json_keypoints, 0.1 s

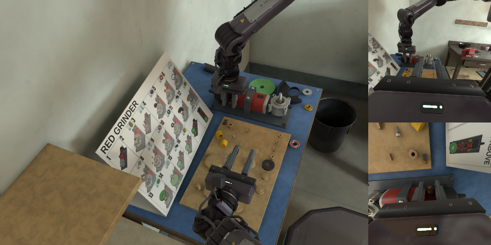R 563 -151 50, 0 0 -100, 100 0 0, 26. L 411 149 212, 0 -100 0, -100 0 0, 30. Base. Camera 268 613 898, 36 -55 -75, -90 -43 -12
{"right": {"points": [563.0, -150.6, 169.9, 539.7, -151.0, 49.9, 586.0, -150.9, 49.8]}, "left": {"points": [411.2, 269.1, 212.2, 386.0, 149.2, 212.5, 435.8, 149.1, 212.4]}, "base": [0.0, 0.0, 0.000]}

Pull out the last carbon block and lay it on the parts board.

{"right": {"points": [562.9, -150.9, 170.1, 540.4, -151.3, 50.1, 585.3, -151.3, 50.1]}, "left": {"points": [411.1, 269.2, 212.4, 385.9, 149.2, 212.5, 435.8, 149.1, 212.5]}, "base": [0.0, -0.1, 0.000]}
